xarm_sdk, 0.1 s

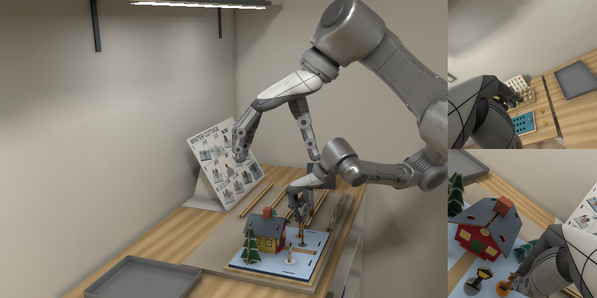R 536 -270 893, 0 1 -100, 95 -32 0, 0, tips 17 41 135, 18 55 135, 7 48 71, -10 45 64. L 589 252 1248, 0 0 -100, -100 0 0, 104, tips 9 10 133, 25 -112 135, 6 -113 135, -11 -113 131. Base. Camera 575 996 1465, 14 -95 -27, -99 -13 -3
right.set_servo_cartesian([536.5, -269.5, 893.0, -179.8, -0.5, 71.1])
right.set_gripper_position(0)
right.move_thumb(16.8, 40.6, 134.7)
right.move_index(18.0, 55.4, 135.5)
right.move_middle(7.1, 47.7, 71.4)
right.move_ring(-10.5, 44.7, 64.1)
left.set_servo_cartesian([589.1, 251.7, 1248.3, 179.9, 0.0, -90.0])
left.set_gripper_position(850)
left.move_thumb(8.8, 10.0, 133.1)
left.move_index(24.9, -112.4, 134.9)
left.move_middle(6.5, -112.6, 135.3)
left.move_ring(-11.3, -113.2, 131.3)
base.move(0.0, 0.0, 0.0)

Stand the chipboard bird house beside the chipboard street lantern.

right.set_servo_cartesian([535.5, -269.0, 890.2, -179.9, -0.5, 71.2])
right.move_thumb(18.0, 47.8, 132.3)
right.move_index(18.0, 54.2, 134.4)
right.move_middle(7.1, 47.7, 71.3)
right.move_ring(-10.4, 44.7, 64.1)
base.move(0.1, 0.1, 0.0)
